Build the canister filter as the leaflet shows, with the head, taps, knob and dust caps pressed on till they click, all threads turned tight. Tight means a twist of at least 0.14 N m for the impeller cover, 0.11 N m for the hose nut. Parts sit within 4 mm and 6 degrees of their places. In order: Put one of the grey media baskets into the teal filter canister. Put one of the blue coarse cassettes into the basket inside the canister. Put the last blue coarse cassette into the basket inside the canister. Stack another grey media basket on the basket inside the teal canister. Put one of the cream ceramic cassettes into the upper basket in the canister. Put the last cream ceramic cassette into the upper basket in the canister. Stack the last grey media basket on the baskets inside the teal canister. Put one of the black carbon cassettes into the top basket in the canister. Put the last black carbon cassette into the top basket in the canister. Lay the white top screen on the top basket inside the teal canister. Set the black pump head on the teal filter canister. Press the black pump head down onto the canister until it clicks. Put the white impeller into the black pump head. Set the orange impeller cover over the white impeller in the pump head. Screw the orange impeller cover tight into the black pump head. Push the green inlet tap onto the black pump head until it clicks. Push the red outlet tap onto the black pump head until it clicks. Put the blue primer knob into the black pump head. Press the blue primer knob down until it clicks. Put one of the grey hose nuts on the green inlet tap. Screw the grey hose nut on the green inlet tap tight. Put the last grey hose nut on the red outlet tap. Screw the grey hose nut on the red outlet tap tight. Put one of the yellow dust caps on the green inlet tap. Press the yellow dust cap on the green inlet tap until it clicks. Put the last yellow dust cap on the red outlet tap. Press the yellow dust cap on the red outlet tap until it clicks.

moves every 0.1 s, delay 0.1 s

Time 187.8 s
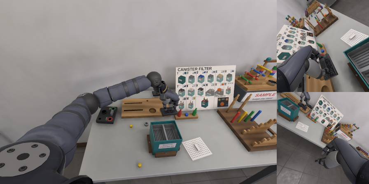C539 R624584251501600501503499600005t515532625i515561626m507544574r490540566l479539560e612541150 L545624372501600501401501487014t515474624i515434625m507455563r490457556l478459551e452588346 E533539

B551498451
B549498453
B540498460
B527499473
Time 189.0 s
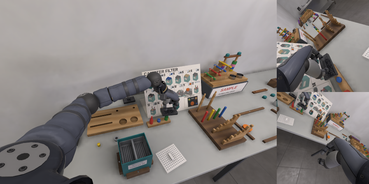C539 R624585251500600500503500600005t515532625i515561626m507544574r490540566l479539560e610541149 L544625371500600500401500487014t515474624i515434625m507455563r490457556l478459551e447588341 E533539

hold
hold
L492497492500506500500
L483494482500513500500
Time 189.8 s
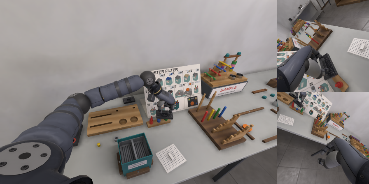C539 R624585251500600500503500600005t515532625i515561626m507544574r490540566l479539560e610541149 L533621358500600501401500517014t515474624i515434625m507455563r490457556l478459551e434586339 E533539

L465488463499526500500
L465488463499526501500
L465487463499527501500
L464487464499527500500e478489494
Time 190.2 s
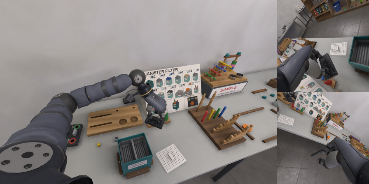C539 R624585251500600500503500600005t515532625i515561626m507544574r490540566l479539560e610541149 L517615342500600501415500553014t515474624i515434625m507455563r490457556l478459551e423583336 E533539

L464488464499526500500
L464488463500526501500
L465488463500526501500
L465489464499526501500
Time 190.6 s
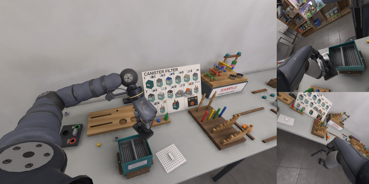C539 R624585251500600500503500600005t515532625i515561626m507544574r490540566l479539560e610541149 L502610327501600501442500582014t515474624i515434625m507455563r490457556l478459551e415579333 E533539

L469495468499523501500
L475503475499519500500
L485513485499511500500
L494519495499504501500t502487497
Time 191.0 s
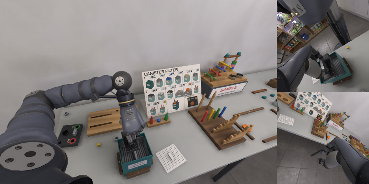C539 R624585251500600500503500600005t515532625i515561626m507544574r490540566l479539560e610541149 L490609314501600500471500596014t515474624i515434625m507455563r490457556l478459551e409577330 E533539

L499514499
hold
hold
hold
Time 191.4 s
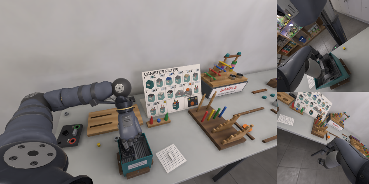C539 R624585251500600500503500600005t515532625i515561626m507544574r490540566l479539560e610541149 L489614313500600500472500596014t516474624i515434625m507455563r490457556l478459551e409578330 E533539

L500505499501500499500
L500511499502501497500
L499515500
L499516500
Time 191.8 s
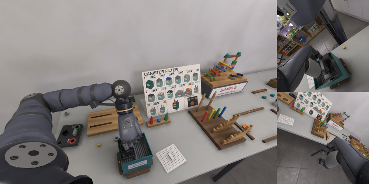C539 R624585251500600500503500600005t515532625i515561626m507544574r490540566l479539560e610541149 L489617313503600501473499596014t516474624i515434625m507455563r490457556l478459551e408579329 E533539

L500515500
L500514500
L500516500
L500519500
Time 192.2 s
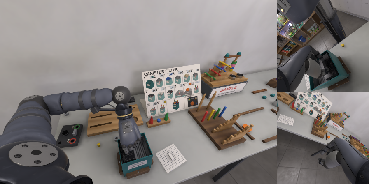C539 R624585251500600500503500600005t515532625i515561626m507544574r490540566l479539560e610541149 L489624313503600501473499596014t516474624i515434625m507455563r490457556l478459551e407581327 E533539

L500515499
L500508500
L500503500
hold
